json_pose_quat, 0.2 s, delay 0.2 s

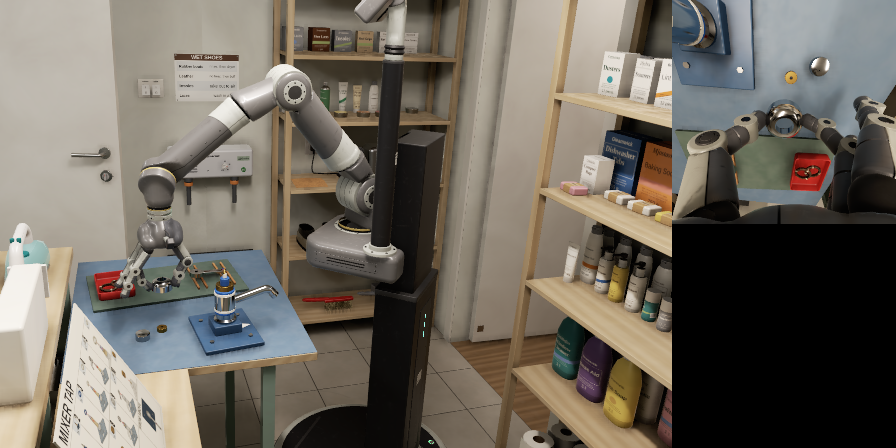R 438 431 123, 1 1 -100, 64 77 1, 46, tips 0 -35 175, 30 99 175, 0 34 178, -30 103 173. Base. Camera -562 1661 834, 37 -87 -33, -91 -40 5
{"arm": {"position": [0.438, 0.431, 0.123], "rotation": [0.001, 0.340, 0.941, 0.004], "gripper": 0.046, "thumb": [0.000, -0.035, 0.175], "index": [0.030, 0.099, 0.175], "middle": [0.000, 0.034, 0.178], "ring": [-0.030, 0.103, 0.173]}, "base": [0.000, 0.000, 0.000]}

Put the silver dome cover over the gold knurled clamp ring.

{"arm": {"position": [0.389, 0.423, 0.207], "rotation": [0.001, 0.464, 0.886, -0.001], "gripper": 0.031, "thumb": [0.000, -0.022, 0.172], "middle": [0.000, 0.012, 0.172], "ring": [-0.030, 0.109, 0.169]}}
